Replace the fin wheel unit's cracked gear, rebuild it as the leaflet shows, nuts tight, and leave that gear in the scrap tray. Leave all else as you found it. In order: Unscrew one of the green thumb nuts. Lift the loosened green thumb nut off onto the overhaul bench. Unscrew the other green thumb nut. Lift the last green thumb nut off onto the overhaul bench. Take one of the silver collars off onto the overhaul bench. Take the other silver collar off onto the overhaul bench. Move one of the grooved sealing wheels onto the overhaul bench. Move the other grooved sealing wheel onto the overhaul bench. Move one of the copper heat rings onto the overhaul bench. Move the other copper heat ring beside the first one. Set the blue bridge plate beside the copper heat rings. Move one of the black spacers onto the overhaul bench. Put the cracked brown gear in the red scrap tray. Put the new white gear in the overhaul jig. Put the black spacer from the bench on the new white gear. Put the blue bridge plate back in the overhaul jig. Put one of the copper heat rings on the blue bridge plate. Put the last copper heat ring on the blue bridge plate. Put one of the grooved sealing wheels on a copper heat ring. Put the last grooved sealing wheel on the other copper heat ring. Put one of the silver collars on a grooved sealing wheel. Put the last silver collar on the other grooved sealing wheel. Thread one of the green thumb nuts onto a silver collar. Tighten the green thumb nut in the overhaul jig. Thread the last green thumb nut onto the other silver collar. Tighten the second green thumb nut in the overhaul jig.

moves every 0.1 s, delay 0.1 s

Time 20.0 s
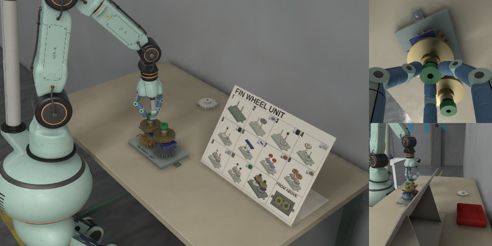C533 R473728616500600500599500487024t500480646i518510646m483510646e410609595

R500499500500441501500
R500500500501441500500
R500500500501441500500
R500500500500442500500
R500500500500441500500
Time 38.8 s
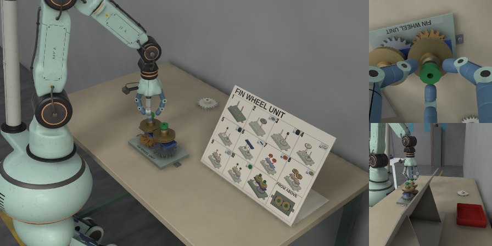C533 R472727617500600500515500599039t500472647i524513647m476514647e410609595

R500500500500555500500
R500500500499552500500
R500500500499533500500
R500500500500512500500
hold
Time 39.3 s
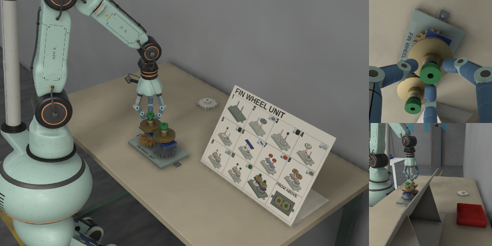C533 R473727617500600499587500550039t500472647i524513647m476514647e410609595

hold
Rt500505500i495498500m506497500
hold
Rt500505500i495498500m506497499
Rt500505500i495497500m506496499
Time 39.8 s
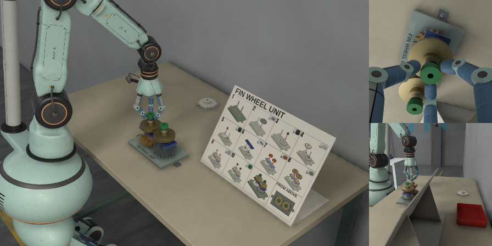C533 R472727617500600500587500549030t500477647i520512647m481512647e410609595

Rt500505500i496497500m501499499
Rt500501500i499499500m501499500
Rt500504498i494497497m507496497
R500500500500499500500t500508496i490494494m512493494
R500500500500491500500
R500500500500479500500
